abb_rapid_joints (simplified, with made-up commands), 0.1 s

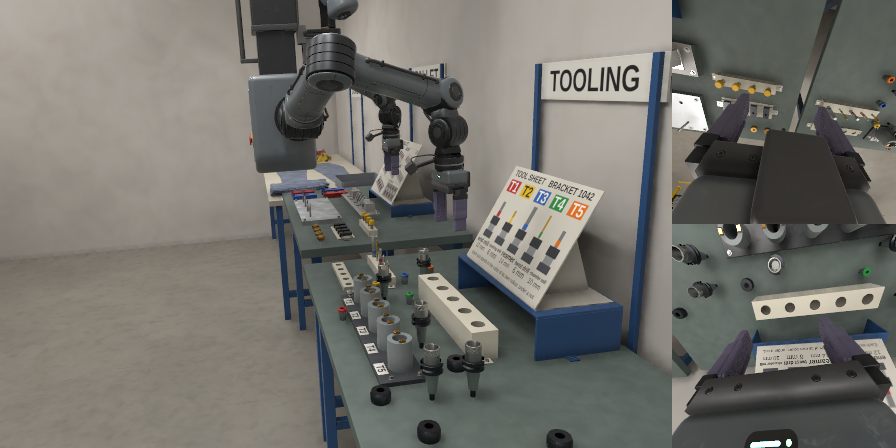R joints -3 112 -6 118 -71 13 116, 349 -495 1128, 1 -2 -100, -7 100 -2, 94. L joints -41 129 32 117 -62 18 146, 429 345 1125, 0 0 -100, 0 -100 0, 94. Torso joints 530. Base. Camera -89 -1663 1446, 14 96 -25, 99 -16 -5
T_ROB_R: MoveAbsJ [-3.1,111.7,-6.3,118.2,-71.2,13.3,116.0], v10, fine, tool0;
T_ROB_R: g_MoveTo 94.0;
T_ROB_L: MoveAbsJ [-41.5,129.1,31.8,117.2,-62.2,17.6,145.6], v10, fine, tool0;
T_ROB_L: g_MoveTo 94.0;
Set_torso [529.8];
Set_base [0.0,0.0,0.0];

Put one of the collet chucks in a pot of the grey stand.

T_ROB_R: MoveAbsJ [3.7,110.6,-14.1,118.6,-71.4,11.3,110.0], v400, fine, tool0;
T_ROB_L: MoveAbsJ [-41.4,129.1,31.8,117.2,-62.3,17.7,145.6], v10, fine, tool0;
Set_torso [529.0];
